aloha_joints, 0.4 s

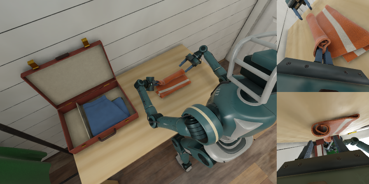R joints 35 11 3 66 68 -102 99, 539 -149 63, 1 86 -51, -100 3 4, 68. L joints 36 18 -20 65 81 -86 -130, 537 102 34, 0 -83 -56, -64 43 -64, 6. Torso joints 390. Base. Camera -37 514 1006, 51 -20 -84, -49 -87 -9
[0.627, 0.307, -0.342, 1.142, 1.409, -1.495, -2.268, 0.05, 0.616, 0.189, 0.050, 1.146, 1.184, -1.774, 1.733, 0.62, 0.390, 0.000, 0.000, 0.000]

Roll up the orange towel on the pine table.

[0.628, 0.307, -0.343, 1.142, 1.408, -1.496, -2.268, 0.05, 0.593, 0.162, 0.049, 1.169, 1.156, -1.759, 1.860, 0.66, 0.390, 0.000, 0.000, 0.000]
